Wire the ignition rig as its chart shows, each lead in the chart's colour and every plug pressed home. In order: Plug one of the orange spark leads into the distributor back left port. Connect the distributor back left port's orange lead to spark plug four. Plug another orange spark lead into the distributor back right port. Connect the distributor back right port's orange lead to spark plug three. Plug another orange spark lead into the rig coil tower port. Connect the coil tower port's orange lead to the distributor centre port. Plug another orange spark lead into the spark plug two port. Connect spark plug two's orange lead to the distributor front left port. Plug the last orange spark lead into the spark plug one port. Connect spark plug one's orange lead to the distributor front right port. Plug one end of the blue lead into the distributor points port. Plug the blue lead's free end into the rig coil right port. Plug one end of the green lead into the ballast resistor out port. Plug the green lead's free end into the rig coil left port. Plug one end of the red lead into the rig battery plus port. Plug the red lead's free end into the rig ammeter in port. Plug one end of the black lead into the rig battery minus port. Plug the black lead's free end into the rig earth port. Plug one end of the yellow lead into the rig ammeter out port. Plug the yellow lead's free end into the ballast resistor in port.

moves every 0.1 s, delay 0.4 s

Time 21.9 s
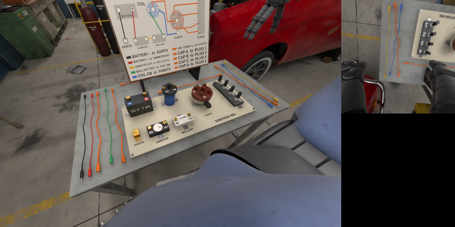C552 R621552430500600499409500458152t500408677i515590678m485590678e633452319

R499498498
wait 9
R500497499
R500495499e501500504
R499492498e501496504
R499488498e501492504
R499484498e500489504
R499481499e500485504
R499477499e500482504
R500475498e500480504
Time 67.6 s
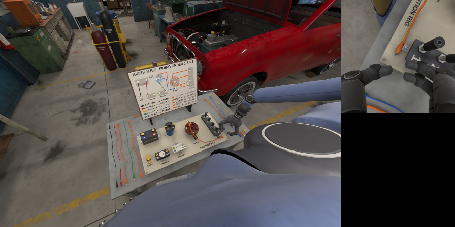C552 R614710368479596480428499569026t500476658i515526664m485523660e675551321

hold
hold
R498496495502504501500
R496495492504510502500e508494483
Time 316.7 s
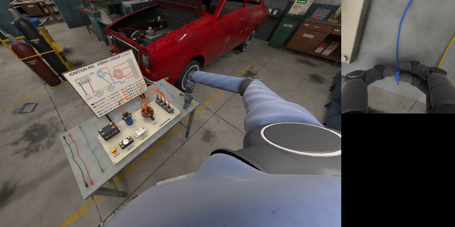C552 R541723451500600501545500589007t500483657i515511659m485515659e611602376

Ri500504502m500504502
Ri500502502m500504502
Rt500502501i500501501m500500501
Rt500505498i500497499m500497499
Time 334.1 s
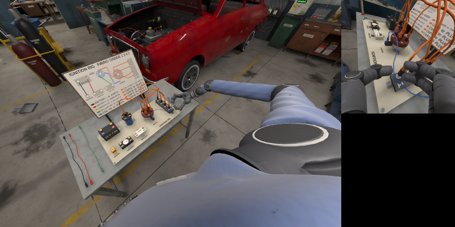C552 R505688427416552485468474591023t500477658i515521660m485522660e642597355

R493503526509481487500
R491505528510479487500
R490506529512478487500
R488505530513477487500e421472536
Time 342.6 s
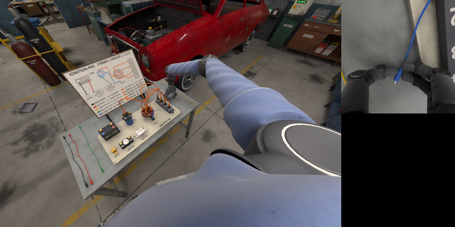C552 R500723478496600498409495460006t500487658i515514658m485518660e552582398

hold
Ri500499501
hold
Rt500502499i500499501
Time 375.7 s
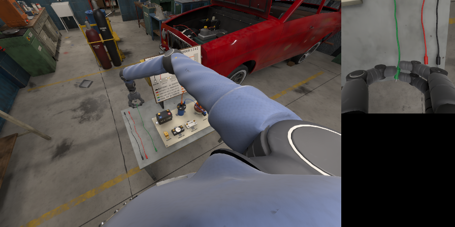C552 R420707438499600497403498476003t500486658i515510659m485511660e507572393

R522476479492530505500t500503498e556508506
R523477479492530506500t500504498i500497499e559509504
R526478480492529507500m500496498e566513500
R527480480492528508500e568516496
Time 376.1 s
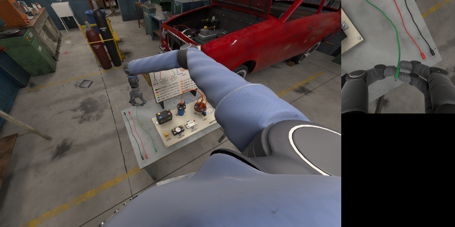C552 R427695430493599491402495518003t500485659i515511660m485511661e526569398

R529482481492527510500t500505497i500496498m500495497e575517491
R531483481492526512500e578519486
R533485482492525514500t500506497i500495498m500494497e582519480
R534487482493523515500
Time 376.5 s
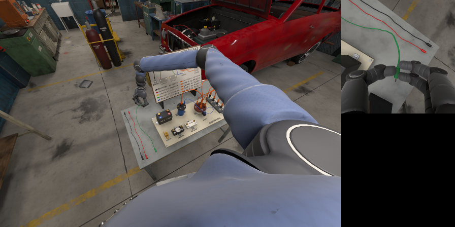C552 R436685422480597487419491558003t500485659i515510660m485511661e552572400

R536488482495521516500t500507496i500495497
R538490483496520517500
R539491483496517519500t500509496i500494497m500493497
R541493483497515520500e581507451
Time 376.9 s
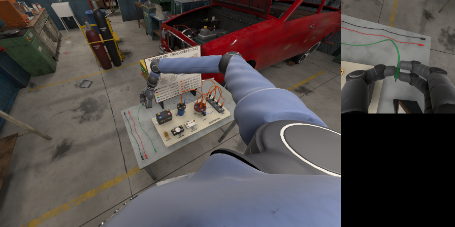C552 R448679414460591489448487584003t500485659i515510660m485511660e583578394

R545494482498514521500t500509495m500492496e579502446
R548496481498512522500t500510494i500492496m500491495e573497444
R551498481499509523500
R554500482499508523500
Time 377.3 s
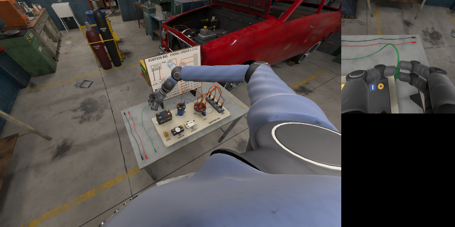C552 R462674408439579498477484596002t500485659i515509660m485511660e616584380

R556503483499508522500t500511493i500491495m500490494
R556505484500508521500
R557507486500509520500t500512492m500489494
R558509489500511519500
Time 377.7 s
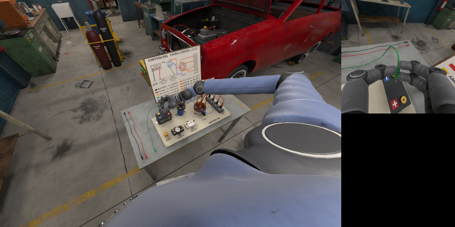C552 R480672401420559509499484599002t500486659i515509660m485511661e645583359

R558512492501514517500t500513492i500490494m500488494
R556513494501516515500
R554514495501518514500t500514491i500489494m500487493e505509489
R553515497501520513500
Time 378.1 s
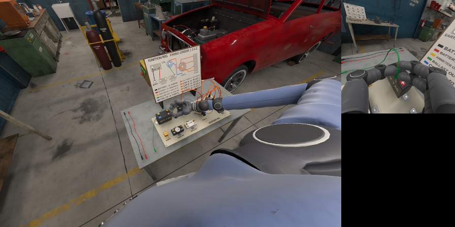C552 R502672396408535518515487598002t500486659i515509660m485511660e661577341

R550516499502521511500
R548518499502522510500t500516490i500488493m500486492
R540518500502520508500
R531517500502516506500
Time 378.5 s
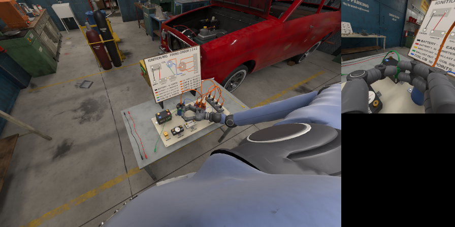C552 R525677395409516538537493593001t500486659i515509660m485510661e666577333

R521515500502512505500t500517489i500487492m500485492
R514514499502508503500
R507510499501505502500
hold
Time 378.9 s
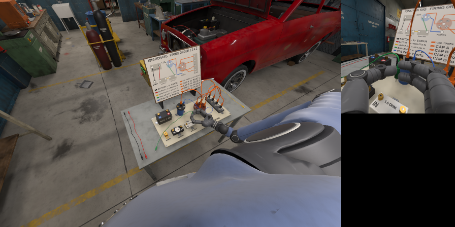C552 R545683396422505562562498579001t500486659i515509660m485511661e666585330

hold
hold
hold
R499508498504500498500
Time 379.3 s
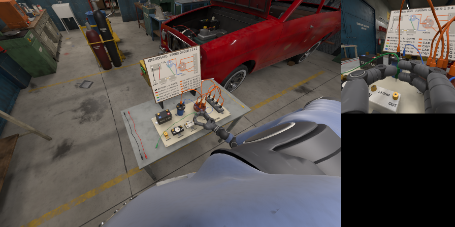C552 R552689397429500571571500571001t500486659i515509660m485511661e664594329

R498517498506500497500
R497520498505500498500e489524502
R498515499e491518502
R499508499e495510501
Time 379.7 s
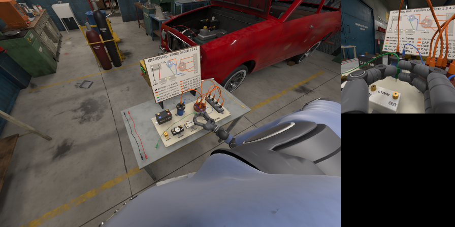C552 R552689397430500571571500570001t500486659i515509660m485511661e663595329

hold
hold
hold
hold
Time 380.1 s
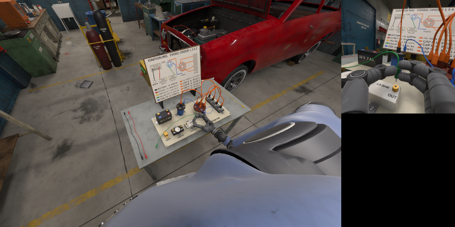C552 R551696397430497571571494570001t500486659i515509660m485511661e660602329

R500501498501500501500
R501504497
R500505498501500501500
R498503501
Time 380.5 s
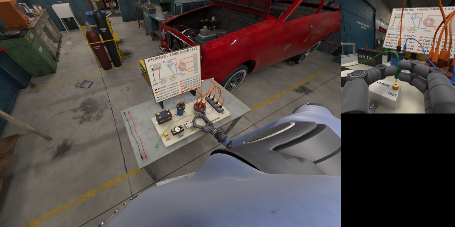C552 R551697397430497571571494570001t500486659i515509660m485511661e660603329

R496501502
R497500502
R499500500
R500501499
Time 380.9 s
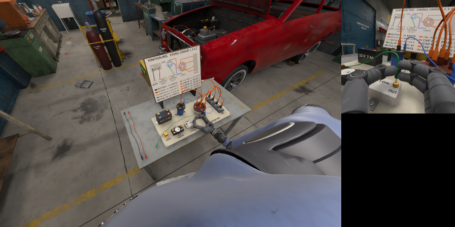C552 R552699396430496571571494570001t500486659i515509660m485511661e659605329

R500501498
R500501498
hold
hold
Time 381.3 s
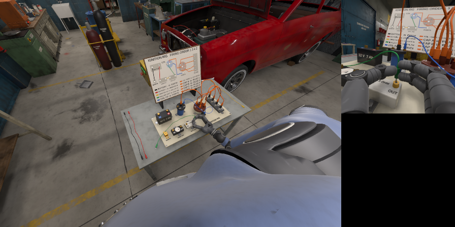C552 R551700398430495571571494570001t500486659i515509660m485511661e658607329

hold
R501500497
R502501496
R502504496
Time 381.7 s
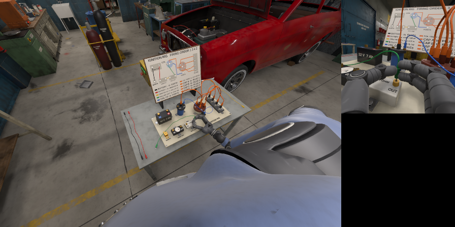C552 R551701398430495571571494570001t500486659i515509660m485511661e658607329

R501508496t500518488i500486492m500484491
R501510497e499510492
R501510497e500509491
hold
R501507497
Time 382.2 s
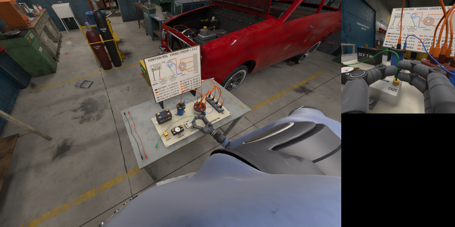C552 R552701397430495571571494570001t500486660i515509660m485510661e658608329

hold
hold
R501503496
R502503495
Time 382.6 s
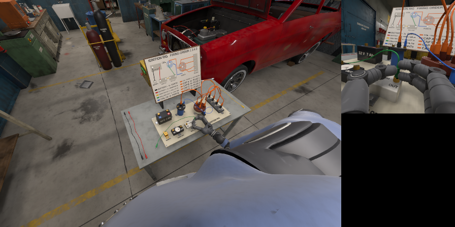C552 R551704398430495571571494570001t500486660i515509661m485511662e657611327

R502504495
R502505495t500519487i500485491m500483490
R501506495
R501508495
R501509496
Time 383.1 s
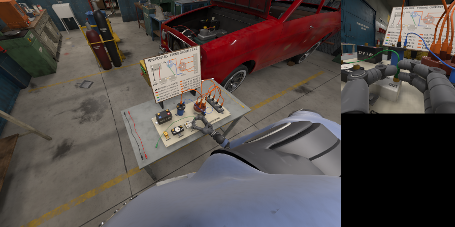C552 R552704397430495571571494570001t500486660i515509661m485511662e657611327

hold
R502509496
hold
hold
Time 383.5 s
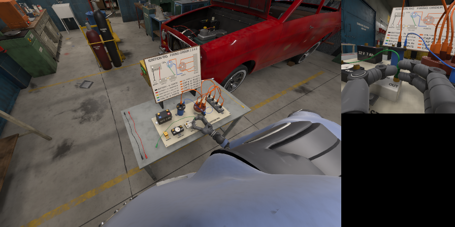C552 R551704398430494571571494570001t500486660i515509661m485511662e657611327

hold
hold
R500503497
R499498498
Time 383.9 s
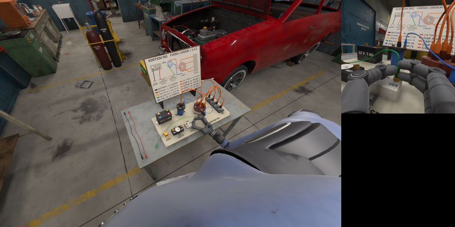C552 R552704398430494571571494570001t500486660i515509662m485511662e657612327

R499497498
hold
R499497497500500500500
hold
R500498498
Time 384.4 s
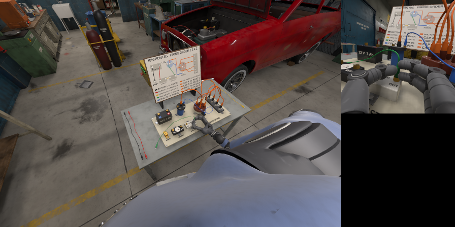C552 R551704397430496571571495570001t500486660i515509662m485511662e657610327

hold
hold
R499500498
R499503498
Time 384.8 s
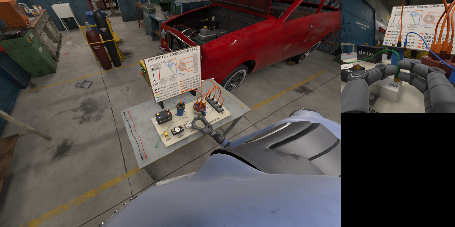C552 R551704397430496571571495570001t500486660i515509661m485511662e658610326

hold
hold
R500501498
R500499498
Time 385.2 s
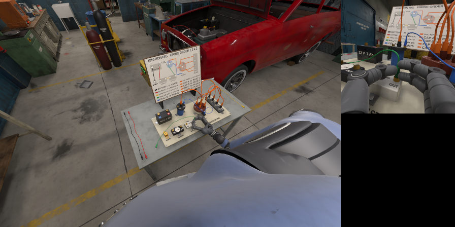C552 R551704397430495571571495570001t500486660i515509662m485511662e657610326

hold
hold
R499499498t500517488i500487491m500485490
R499498498t500507493i500497495m500495494
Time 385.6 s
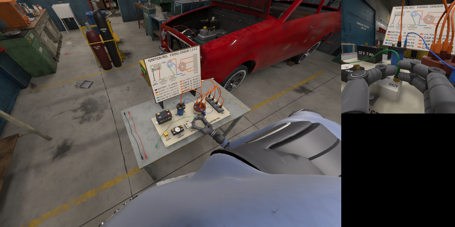C552 R551704397430495571571495570001t500486660i515509662m485511662e657611327

Rt500495498i500509498m500507497
Rt500490500i500512499m500510499
Rt500488502i500513500m500511500
Rt500494500i500507500m500507500
Rm500502500
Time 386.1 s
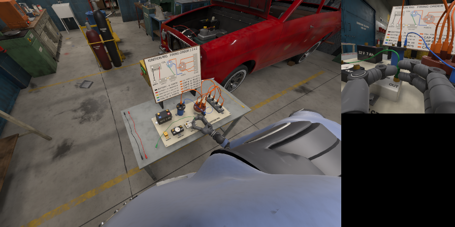C552 R551704397430496571571495570001t500486660i515509661m485511662e658610326

R500498498
R505495493
R510491486
R509484480498503498500
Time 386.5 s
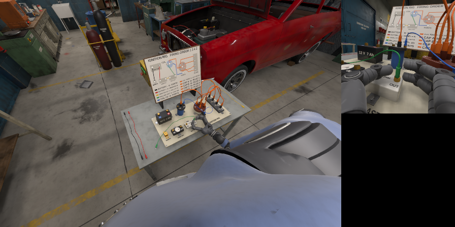C552 R551704397430496571571495570023t500476660i515522660m485522660e658610326

R502480477496507496500
R486483481492511493500
R471490487490514492500
R464495494489514492500e493509505
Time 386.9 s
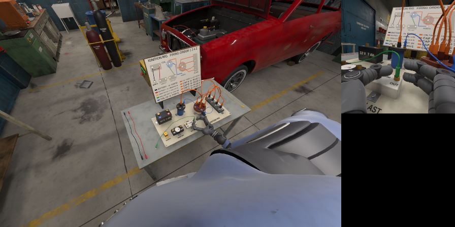C552 R553703394430496571571495570023t500477658i515522660m485522660e659608325

R466499496490512493500
R479499499494507495500
R492499498
hold
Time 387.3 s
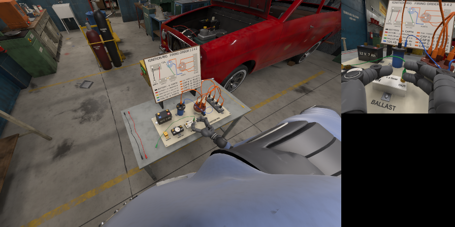C552 R549697388441509580580495560023t500477658i515522660m485522660e662603325

hold
B500501500
B495504498
B486509493
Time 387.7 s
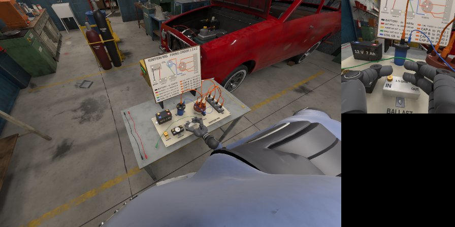C552 R540697387452521585586494550023t500477658i515522660m485522660e660607326

R499497497500500500500 B476515488
B467521484
B458527480
B451531476
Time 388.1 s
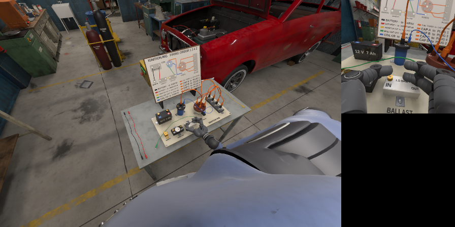C552 R540697387452521585586494551023t500477658i515522660m485522660e660607325

B447535473
B444536472
R499500500 B443537471
B443537471
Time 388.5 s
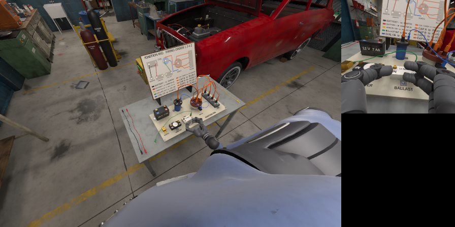C552 R540697386452521585586494551023t500477658i515522660m485522660e660606324

B446535472
B451532475
B457528479
B466522483
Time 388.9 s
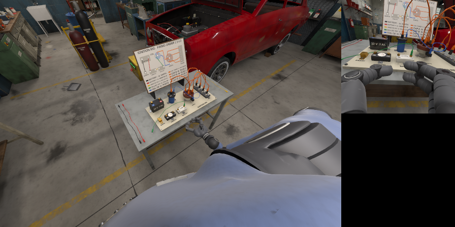C552 R540697387452521585586494551023t500477658i515522660m485522660e660607326

B475516487
B485510492
hold
hold
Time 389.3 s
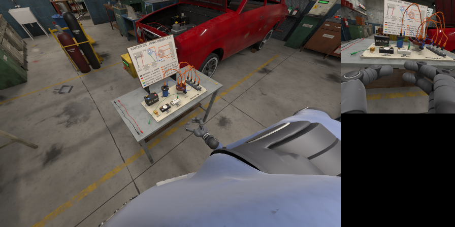C551 R540697388452521585586494551023t500477658i515522660m485522660e660607327

hold
hold
hold
hold
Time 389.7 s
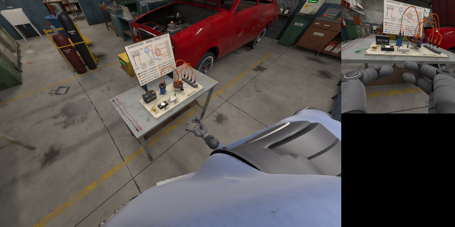C551 R541697388452521585586494550023t500477658i515522660m485522660e660607328

hold
hold
R480500502494506497500
R461501504487512494500
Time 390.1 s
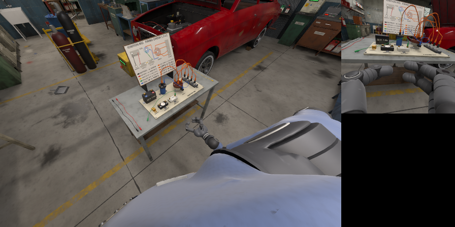C552 R540697387452521585586494551023t500477658i515522660m485522660e660607325

R449501506483514493500
R448501508482514493500e464539516
R446501512482513494500e458539520
R445502515482512496500e454535523
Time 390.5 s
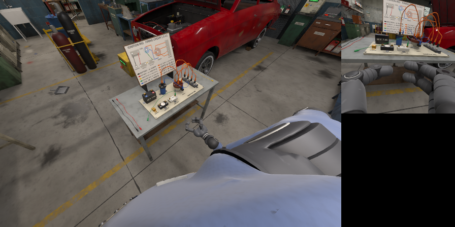C552 R538698388454524586587495548023t500477658i515522660m485522660e658609326

R445504518484510498500e454529524
R444506520486509500500e457524523
R443509521488508502500e461524515
R442511521490507504500e464529501
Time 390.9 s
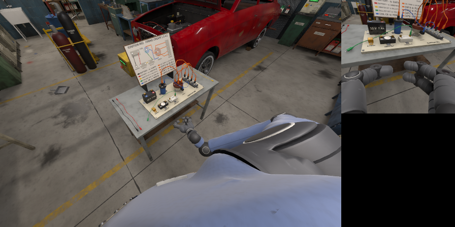C552 R518699392474548584595496532023t500477658i515522660m485522660e644626332

R441512521492505505500
R443511520493505505500
R451509515492504504500e456553463
R458505511491503502500e455551458
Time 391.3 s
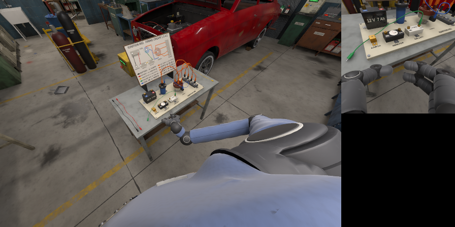C552 R495703401485564575598501519023t500477658i515522660m485522660e624639341

R465502509490502501500e450550453
R471500506489502500500
R477498503489502499500
R480496501489501498500
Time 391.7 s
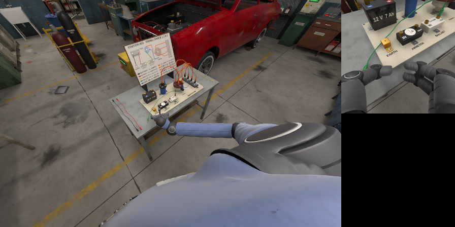C552 R472708410487571569599508510023t500477658i515522660m485522660e605656336

R480495502488501498500
R481494501486502497500
R482492500485503496500
R482490500484503495500e437501503
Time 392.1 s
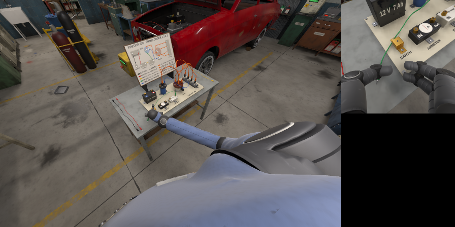C552 R460709413489581558599509506023t500477658i515522660m485522660e583674319

R482491500482503495500e437495512
R482492499479503494500
R483495498479503494500
R486499498482503495500
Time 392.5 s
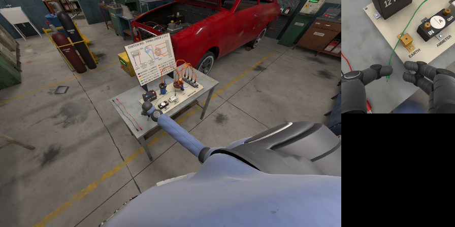C552 R453708414494591540600506502023t500477658i515522660m485522660e554683308

R492505498487502496500
R496510498493502498500
R499509499497501499500
hold
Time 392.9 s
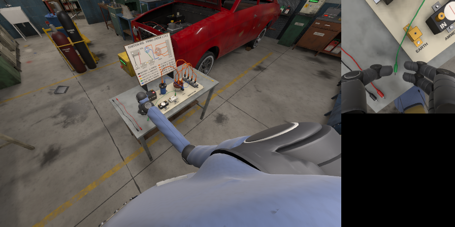C552 R447706413501599513600499497023t500477658i515522660m485522660e529680312

hold
hold
hold
hold
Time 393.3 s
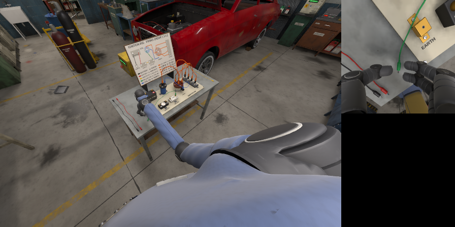C552 R445710413505600500600495495023t500477658i515522660m485522660e521677314

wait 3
R504512496500501502500
R506524495501502504500
R505528495501502504500
R502522497
